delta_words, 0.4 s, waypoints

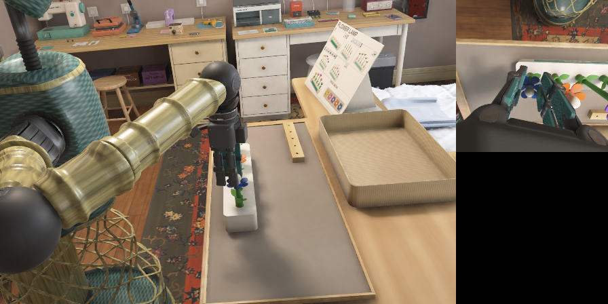R -44 524 829, 0 100 0, 25 0 97, 30. Base. Camera 673, -4 49 87, 100 9 0

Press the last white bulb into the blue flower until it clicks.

R left 8 up 70 tipaway 0 open 50 B500500500
